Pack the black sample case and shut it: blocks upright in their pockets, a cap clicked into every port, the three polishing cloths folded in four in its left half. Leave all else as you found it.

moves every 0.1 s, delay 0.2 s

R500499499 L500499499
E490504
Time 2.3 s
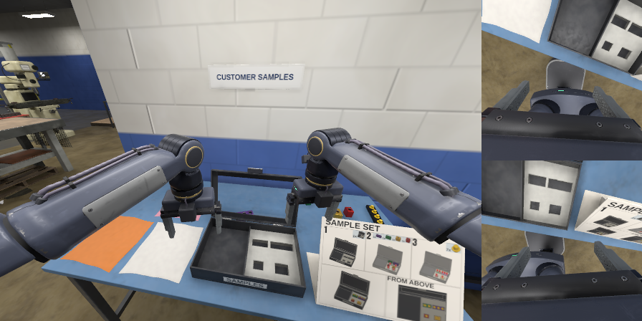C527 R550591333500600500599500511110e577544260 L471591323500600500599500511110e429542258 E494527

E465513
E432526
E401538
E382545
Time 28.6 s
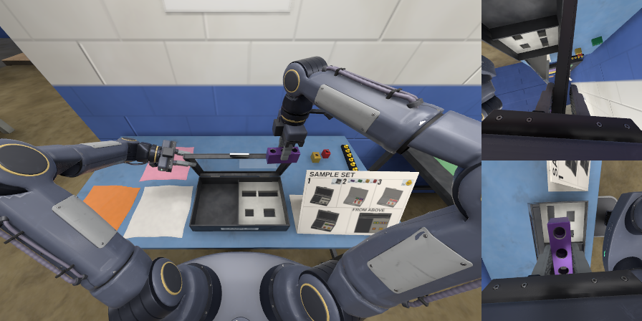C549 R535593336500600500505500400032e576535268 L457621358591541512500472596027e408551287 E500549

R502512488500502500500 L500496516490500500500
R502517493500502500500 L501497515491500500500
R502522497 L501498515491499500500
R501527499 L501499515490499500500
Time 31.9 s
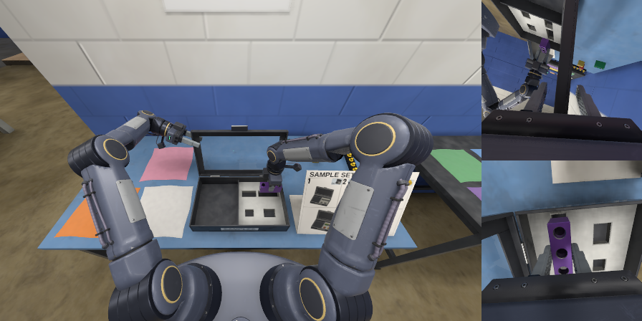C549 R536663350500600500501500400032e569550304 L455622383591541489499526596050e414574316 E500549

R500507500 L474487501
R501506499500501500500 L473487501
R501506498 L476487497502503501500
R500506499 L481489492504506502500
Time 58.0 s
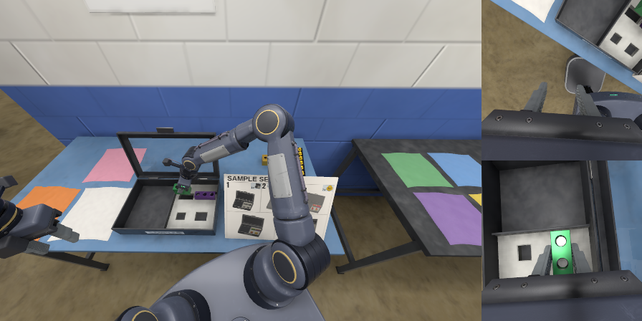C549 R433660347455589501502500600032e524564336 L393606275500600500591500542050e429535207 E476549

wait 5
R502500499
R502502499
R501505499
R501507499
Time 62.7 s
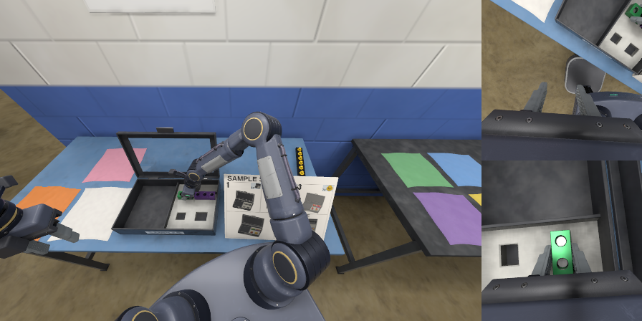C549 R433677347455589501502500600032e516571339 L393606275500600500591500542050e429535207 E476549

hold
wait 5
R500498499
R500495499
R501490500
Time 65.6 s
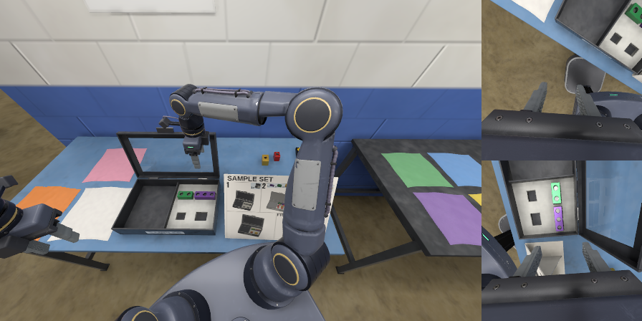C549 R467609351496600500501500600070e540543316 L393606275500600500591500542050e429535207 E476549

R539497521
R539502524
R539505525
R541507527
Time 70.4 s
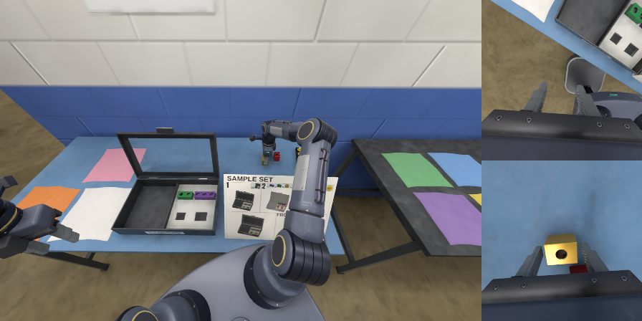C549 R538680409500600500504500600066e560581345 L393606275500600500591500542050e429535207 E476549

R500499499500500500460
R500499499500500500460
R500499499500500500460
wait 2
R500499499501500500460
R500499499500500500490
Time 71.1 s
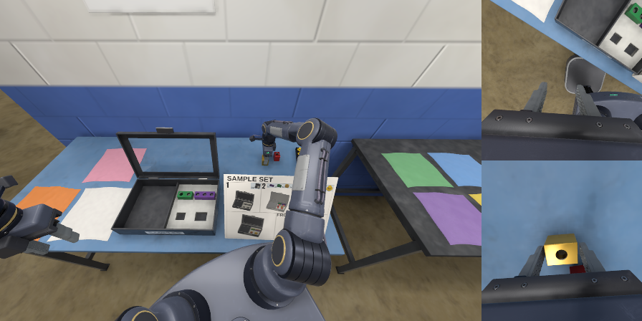C549 R538680409500600500504500600051e560581345 L393606275500600500591500542050e429535207 E476549

R500499499500500500490
R500499499500500500490
hold
hold
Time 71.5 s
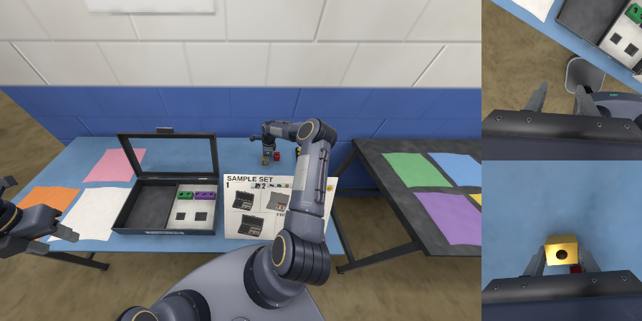C549 R538680408500600500504500600051e560581345 L393606275500600500591500542050e429535207 E476549

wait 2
R500496499
R500493499
R500487499
R499482499
R499475499501501500500
R498470497500502500500
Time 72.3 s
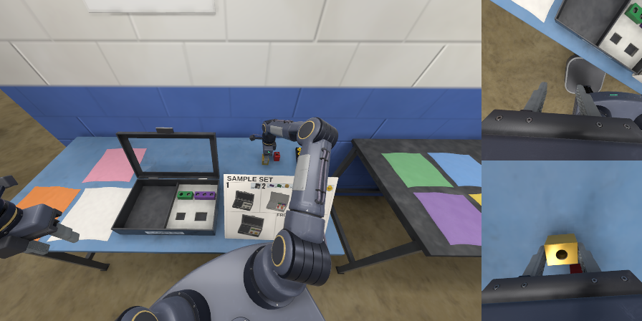C549 R538676408500600500504500600051e560578343 L393606275500600500591500542050e429535207 E476549

R496464494500504500500
R494461491500505500500
R492457489500507500500
R491456488500508500500
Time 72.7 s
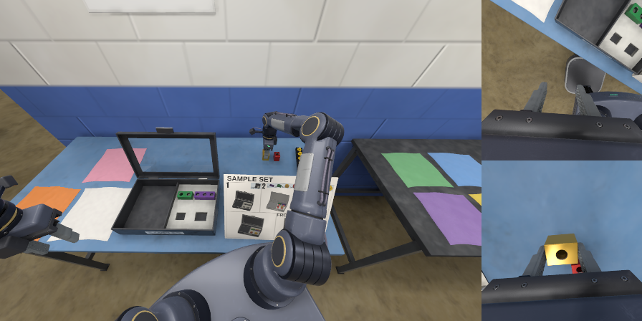C549 R536663407500600500509500600051e559570338 L393606275500600500591500542050e429535207 E476549

R490455487500509500500
R489454486500510500500
R488453485499510500500e498481483
R487456483499510500500
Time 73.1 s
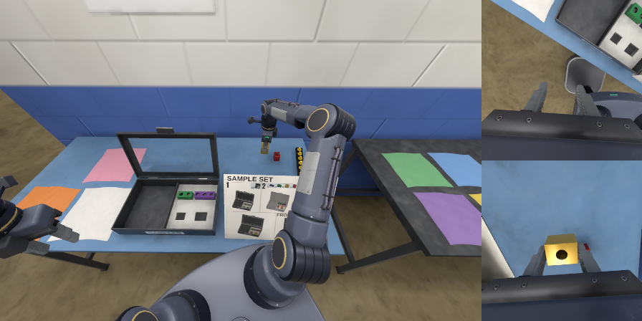C549 R532644402500600501521500598051e558559331 L393606275500600500591500542050e429535207 E476549

R483460482500510500500
R479464479500511500500
R475470475500513500500
R471474473500514500500
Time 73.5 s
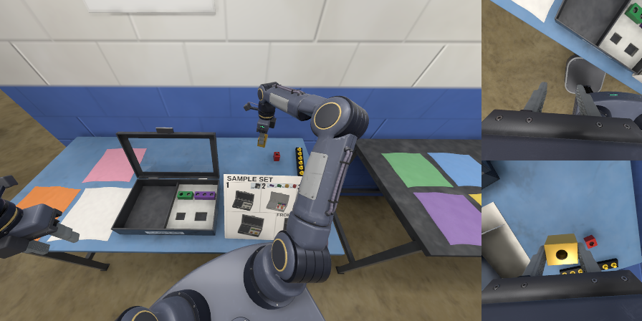C549 R524625394500600500538500592051e556551323 L393606275500600500591500542050e429535207 E476549

R468478472500513500500
R466480470499513500500
R466481469499514500500
R465480469500515500500
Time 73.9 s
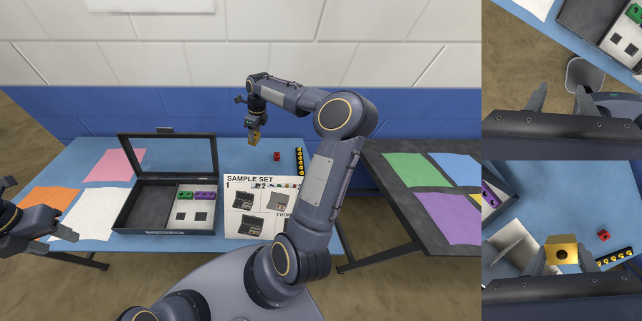C549 R513616384500600500554500584051e553545317 L393606275500600500591500542050e429535207 E476549

R465480468500514500500
R466482469500514500500
R466484470500514501500
R466487470500514501500
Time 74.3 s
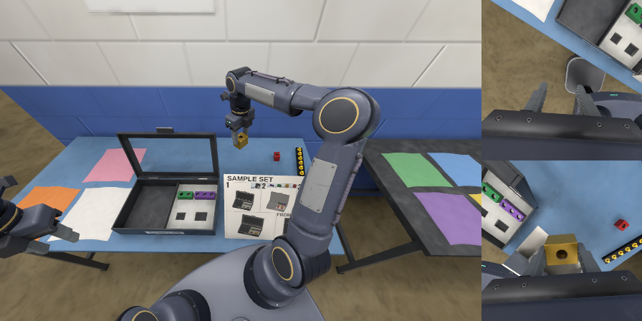C549 R497608370500600500571500571051e549541312 L393606275500600500591500542050e429535207 E476549

R465493469500515500500
R465499468500515500500
R465506469500515500500
R465510470499514501500
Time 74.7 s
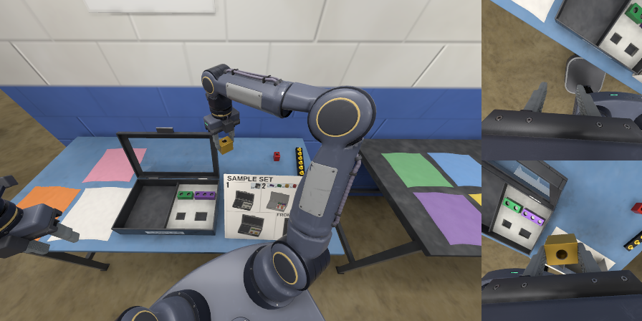C549 R480604356500600500586499551051e543540309 L393606275500600500591500542050e429535207 E476549

R464514470499514501500
R466515471500515500500e480503504
R468517471500515500500
R470519471500514500500
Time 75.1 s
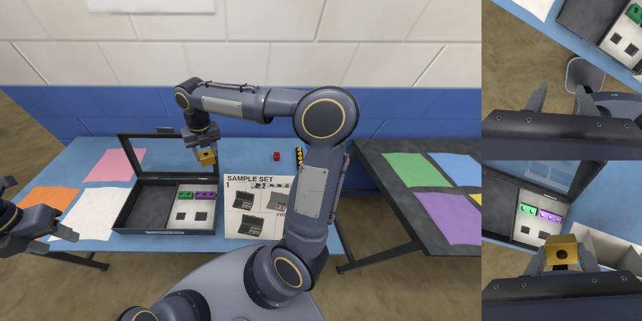C549 R465610343500600500595500531051e535540310 L393606275500600500591500542050e429535207 E476549

R477523473500512501500
R483529476500511501500
R490534479500510501500
R496538482500509500500
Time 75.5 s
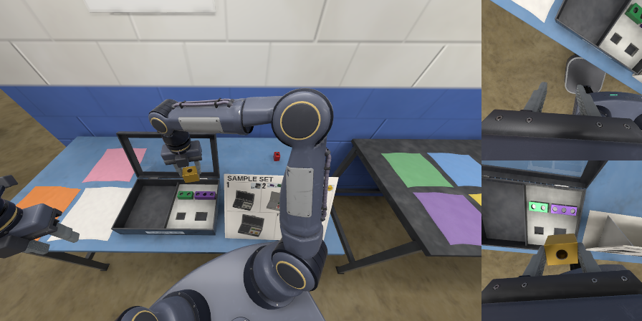C549 R455619333500600500599500514051e526541311 L393606275500600500591500542050e429535207 E476549

R501540484500507500500
R503540487500505500500
R504538489501504501500
R505536492
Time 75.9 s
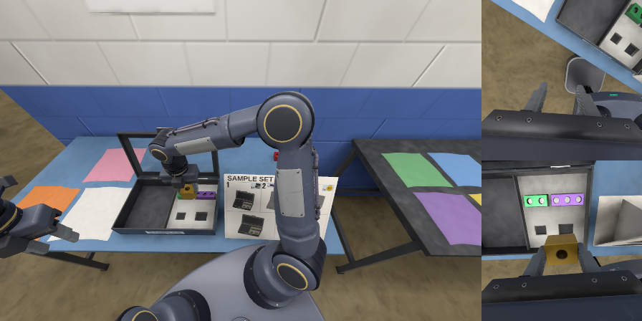C549 R453637326500600500600500502051e520543312 L393606275500600500591500542050e429535207 E476549

R505532494500501500500
R505530496
R504525497e490509509
R503520498
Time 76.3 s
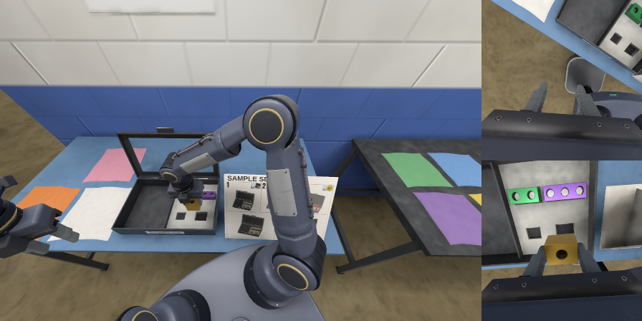C549 R454652323500600501600500499051e514546314 L393606275500600500591500542050e429535207 E476549

R503513499
R503508498
R502503499
hold
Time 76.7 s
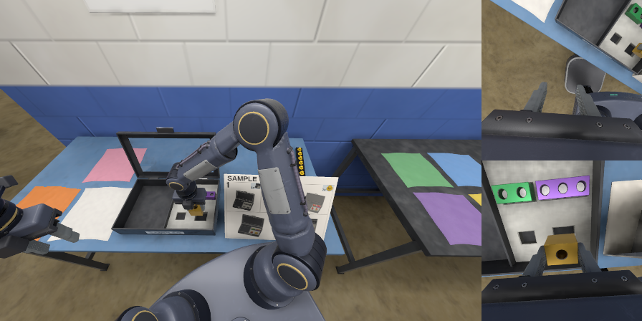C549 R455661322500600500600500499051e512548316 L393606275500600500591500542050e429535207 E476549

hold
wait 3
R502499500
hold
hold
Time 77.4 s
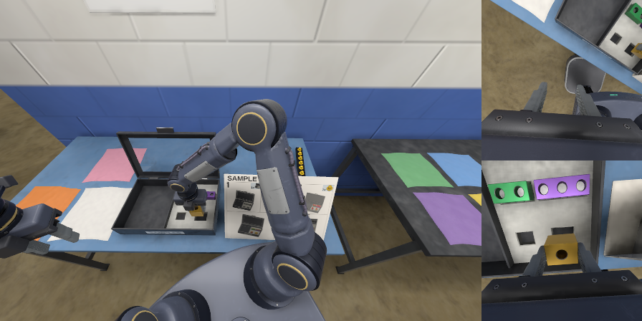C549 R455661322500600500600500499051e512549316 L393606275500600500591500542050e429535207 E476549

hold
R501500499
R501502499
R501504499
R501506499
R502508499
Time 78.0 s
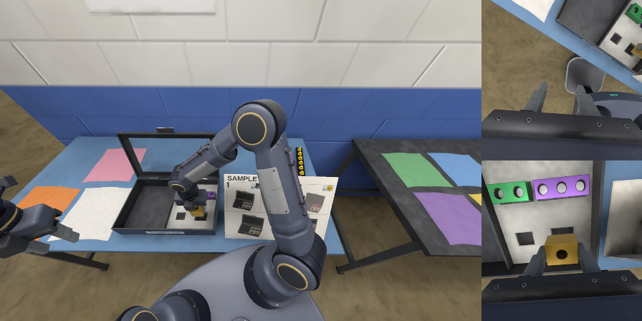C549 R455662322500600500600500499051e511549316 L393606275500600500591500542050e429535207 E476549

R502509499
R502509500
R502509500
R502509499
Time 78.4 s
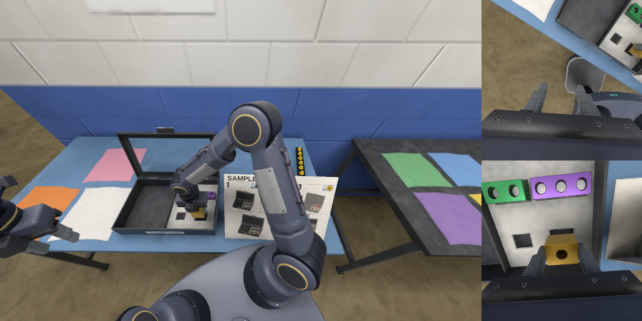C549 R456666322500600500600500499051e509551317 L393606275500600500591500542050e429535207 E476549

R502507499
R501505499
R501503499
hold
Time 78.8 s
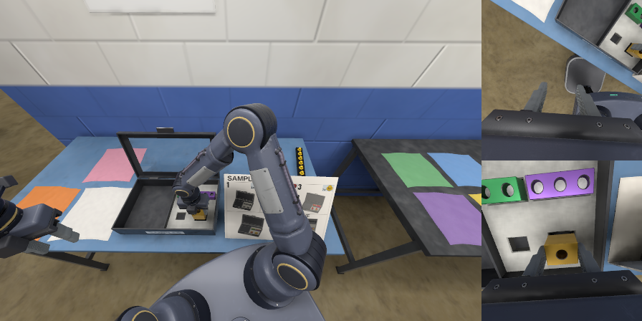C549 R456670322500600500600500499051e507552318 L393606275500600500591500542050e429535207 E476549

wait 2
R501499500
R501500500
R501501500
R501502499
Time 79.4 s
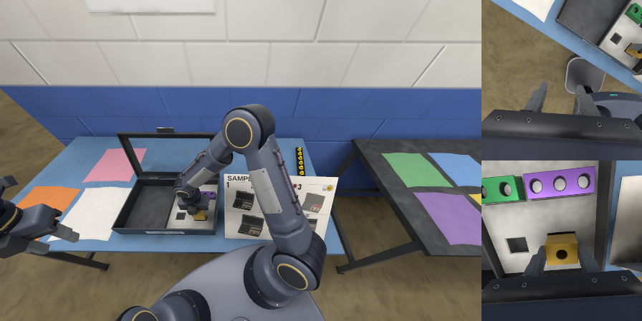C549 R456671322500600500600500499051e506553318 L393606275500600500591500542050e429535207 E476549

R501503499
R501503499
R501503500
R501499499
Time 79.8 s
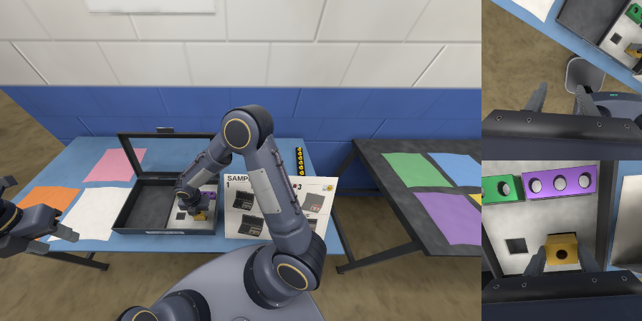C549 R456673322500600500600500499051e505553319 L393606275500600500591500542050e429535207 E476549

R501497500
hold
hold
hold
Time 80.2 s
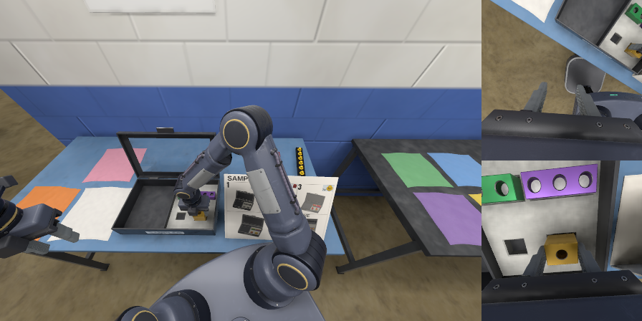C549 R456673322500600500600500499051e505553319 L393606275500600500591500542050e429535207 E476549

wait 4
R501500499
R501501499
R501502499
R501502500
R501503500
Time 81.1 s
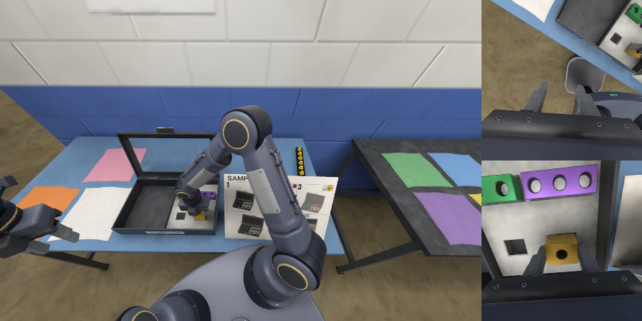C549 R456674322500600500600500499051e505554319 L393606275500600500591500542050e429535207 E476549

R501503499
R501503499
R501503499
R501503500
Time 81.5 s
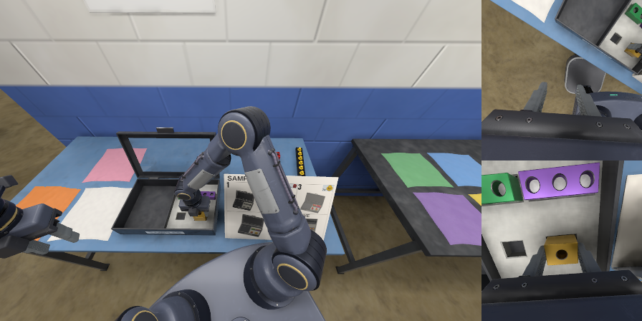C549 R456676322500600500600500499051e503555319 L393606275500600500591500542050e429535207 E476549

R501503500
R501503499
R501503499
R501503499
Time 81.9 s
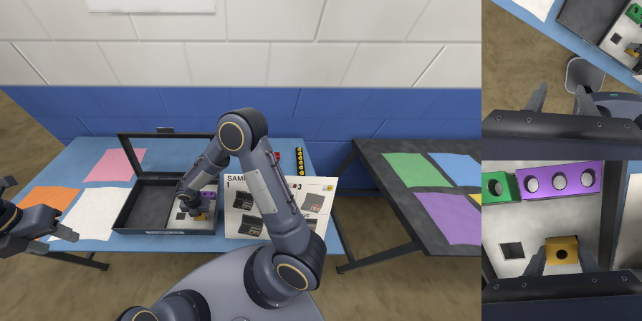C549 R456677322500600500600500499051e502556319 L393606275500600500591500542050e429535207 E476549

R501499500
R501499499
hold
R501499499
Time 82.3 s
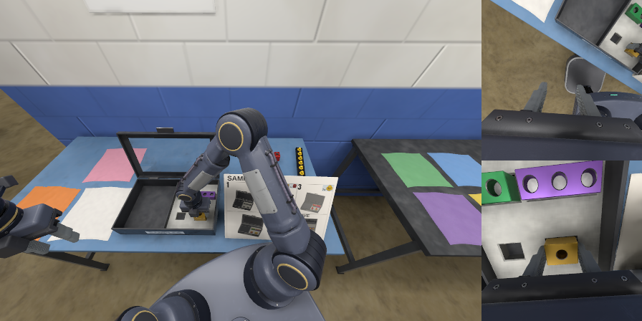C549 R456677322500600500600500499051e502556319 L393606275500600500591500542050e429535207 E476549

hold
hold
R501500499500500500515
hold
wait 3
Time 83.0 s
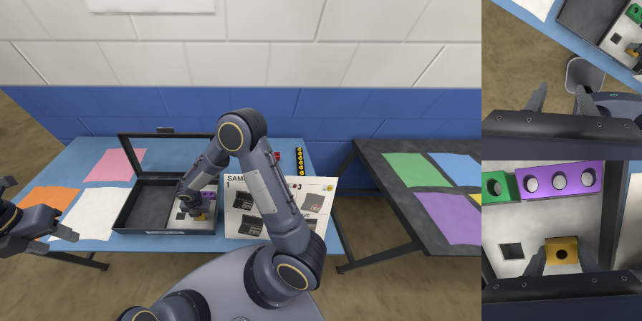C549 R456677322500600500600500499060e502556319 L393606275500600500591500542050e429535207 E476549

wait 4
R501497499
R501494499
R501490500
R501486500
